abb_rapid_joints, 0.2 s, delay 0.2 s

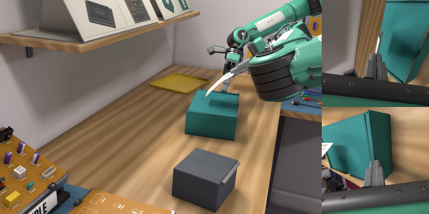R joints 66 69 -93 103 -71 43 -163, 531 -310 90, 14 58 -80, 4 -81 -58, 0. L joints 64 -5 -93 103 10 -105 4, 504 -169 193, 80 -4 -59, -59 3 -81, 0. Torso joints 665. Base. Camera 525 917 468, 18 -92 -36, -98 -21 5
T_ROB_R: MoveAbsJ [66.1,69.2,-92.6,102.7,-70.7,43.5,-163.2], vmax, fine, tool0;
T_ROB_R: g_MoveTo 0.0;
T_ROB_L: MoveAbsJ [63.5,-4.5,-92.6,102.8,10.2,-104.6,4.1], vmax, fine, tool0;
T_ROB_L: g_MoveTo 0.1;
Set_torso [664.8];
Set_base [0.0,0.0,0.0];

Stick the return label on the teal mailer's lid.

T_ROB_R: MoveAbsJ [65.7,68.4,-93.5,102.2,-72.5,42.7,-162.4], vmax, fine, tool0;
T_ROB_L: MoveAbsJ [63.5,-8.6,-92.5,97.3,10.2,-102.8,3.7], vmax, fine, tool0;
T_ROB_L: g_MoveTo 0.0;
